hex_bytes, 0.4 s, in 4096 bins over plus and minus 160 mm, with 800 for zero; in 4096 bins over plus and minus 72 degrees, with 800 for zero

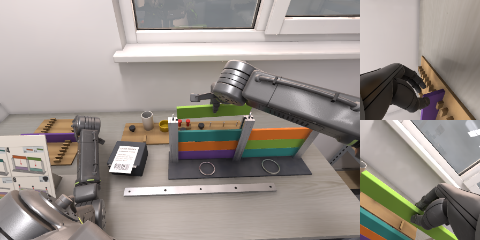R 108 327 429, 5 98 19, 5 -19 98, 4, tips 13 28 105, 21 44 106, 7 45 105, -9 36 47, -18 35 43. L -441 540 528, -74 67 -2, 3 0 -100, 17, tips 13 -25 105, 20 -54 105, 5 -54 105, -9 -34 55, -18 -32 50. Base. Head 32 41. Camera 604, 0 66 75, 100 0 0

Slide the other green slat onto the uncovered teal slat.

8087C8846800800800FFF800800800800800800800800800800800800800800800800800800800800800CAE800800800800800800800800800800800800800800800800800800800800
